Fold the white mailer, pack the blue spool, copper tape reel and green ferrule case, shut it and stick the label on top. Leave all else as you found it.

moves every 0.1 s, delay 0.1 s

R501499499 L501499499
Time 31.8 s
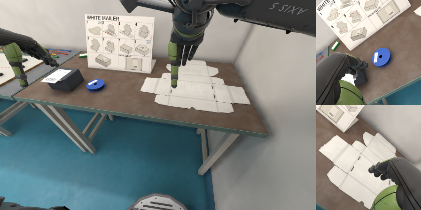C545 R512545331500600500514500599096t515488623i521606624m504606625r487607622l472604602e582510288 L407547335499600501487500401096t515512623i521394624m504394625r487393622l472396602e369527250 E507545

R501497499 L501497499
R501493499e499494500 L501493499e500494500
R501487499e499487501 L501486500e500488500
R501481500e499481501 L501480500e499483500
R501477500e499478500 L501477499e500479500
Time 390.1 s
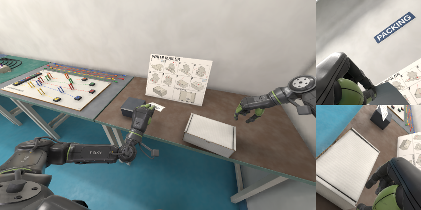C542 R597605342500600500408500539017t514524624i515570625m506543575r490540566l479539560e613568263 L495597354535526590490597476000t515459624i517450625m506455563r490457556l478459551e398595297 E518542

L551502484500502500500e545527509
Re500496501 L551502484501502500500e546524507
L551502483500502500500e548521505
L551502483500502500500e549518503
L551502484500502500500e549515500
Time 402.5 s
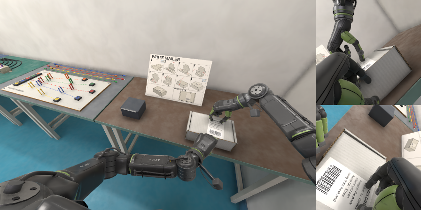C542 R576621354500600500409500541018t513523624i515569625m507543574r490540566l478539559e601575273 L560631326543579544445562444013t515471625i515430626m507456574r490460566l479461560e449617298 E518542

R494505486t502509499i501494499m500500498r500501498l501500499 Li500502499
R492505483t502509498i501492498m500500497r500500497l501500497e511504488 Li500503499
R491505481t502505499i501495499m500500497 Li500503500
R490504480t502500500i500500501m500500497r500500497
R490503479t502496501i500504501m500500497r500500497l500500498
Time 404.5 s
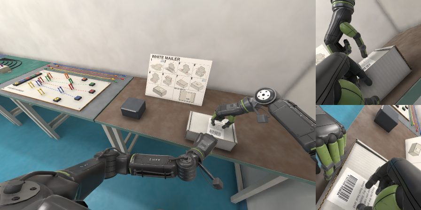C542 R578618348500600499409500540018t515524624i515570625m506543574r490541565l478540559e604574270 L559631326543579544445562443010t515471625i515435626m507457574r490460566l479461560e449617298 E518542

R505507508
R501507501
R498505498e500498501
Re500499500
hold
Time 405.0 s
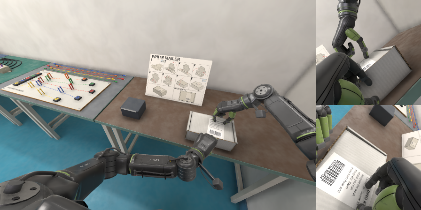C542 R580621352500600500409500540017t514524624i515569625m506543574r490541566l479540559e602574272 L560631326543579544445562444010t515471625i515435626m507457574r490460566l479461560e449617298 E518542

R499504499
hold
hold
R497504494i501501500
R494504488 L499499500500500501500
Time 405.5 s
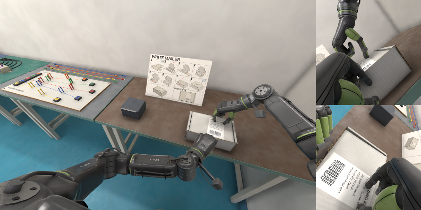C542 R580621352500600500409500540018t515524624i515569625m506543574r490541566l479540559e602574272 L560631326543579544445562443010t515471625i515435626m507457574r490460566l479461560e449617298 E518542

R492505483t501500501i500502501
R491505480
R490505478t503500501
R490505478t503500500i500501500
R490505478
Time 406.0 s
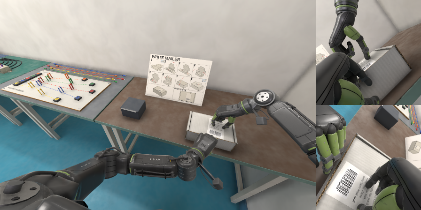C542 R576621344500600500409500540018t514524625i515571626m506543574r490541566l479540559e608577265 L559631326543579544445561443010t515471625i515435626m507457574r490460566l479461560e449617298 E518542

R490505478
R490505479t502499500
R491505480i501500500
R492504482e507500490
R493504485i500499500
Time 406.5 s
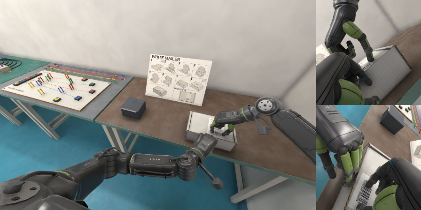C542 R571622335500600500409500540018t515524624i515571625m506543574r490541566l479540559e613579257 L559631326543579544445561443010t515471625i515435626m507457574r490460566l479461560e449616298 E518542

R494504489
R496502491
R499490493
R503477496t501493500i500506500 L498498497
R509470496500502500500t501483500i500516500 L492497485500499500500
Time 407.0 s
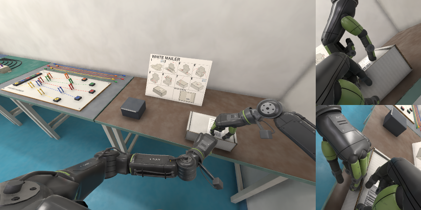C542 R571617331500600500408500540020t517522625i515571625m506543574r490541566l479540559e616577254 L559631326543579544445561443010t515471625i515435626m507457574r490460566l479461560e449617298 E518542

R516473492500504500500t499485500 L483495474500498500500e491506492
R527477487500506500500t498491500i500509500 L472488484499500500500e478499501
R535482484500508500500 L464481502499502501500e466489512
R539485484499510500500 L460478512499504501500e459482517
R540487483499510500500 L459478514499505502500t500504500i500495500e457477517
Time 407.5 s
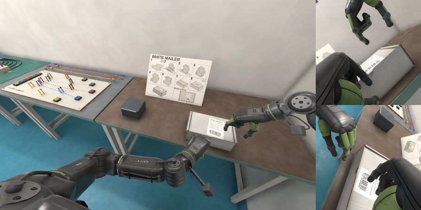C542 R586606324500600499414500552041t515508625i515585625m506543574r490541566l479540559e623571244 L544624322542580542443560444010t515471625i515435626m507457574r490460566l479461560e435614301 E518542

R541486483500510499500 L460478515498505502500t500516500i500483500e457472516
R539486483500509499500 L461477515498505502500t500523500i500477500e457467515
R533488485500508500500 L461477516498506503500
R524491489500506500500 L462478517497507504500t500510499
R512495494 L462478518497506503500
